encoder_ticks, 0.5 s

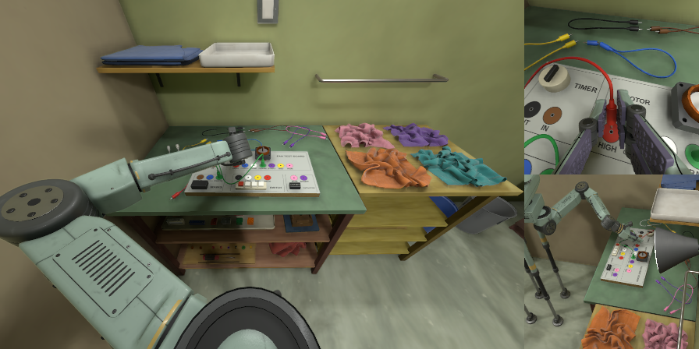R joints -57 103 92 120 -51 -66 100, 833 -9 73, 76 5 -65, 7 -100 0, 13. Torso joints 557. Base. Camera 237 -15 512, 72 -13 -69, -18 -98 0
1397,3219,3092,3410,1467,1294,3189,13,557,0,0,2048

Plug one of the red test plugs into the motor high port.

1395,3208,3105,3419,1486,1294,3178,12,557,0,0,2048
